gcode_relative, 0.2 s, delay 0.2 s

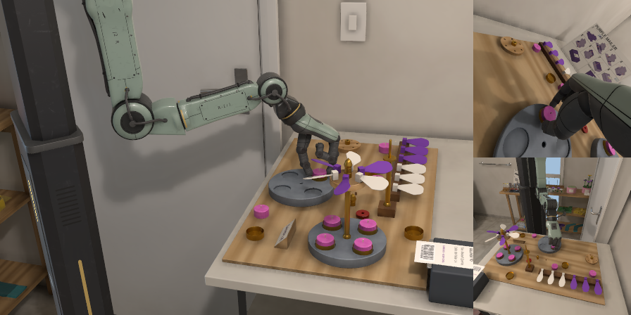R 520 -149 907, -5 -9 -99, 95 -32 -2, 21, tips 19 28 148, 20 82 150, 8 54 76, -14 51 67. Base. Camera -269 -1365 1622, 38 83 -42, 90 -44 -6

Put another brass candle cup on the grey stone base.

G91 G1 X0.0 Y0.0 Z0.0 A0.0 B0.0 C0.0 S30.9
M100 (thumb) -0.1 -1.3 0.0
M100 (index) 0.0 3.4 0.0
M100 (middle) 0.0 0.0 6.1
M100 (ring) 0.0 -2.6 7.9
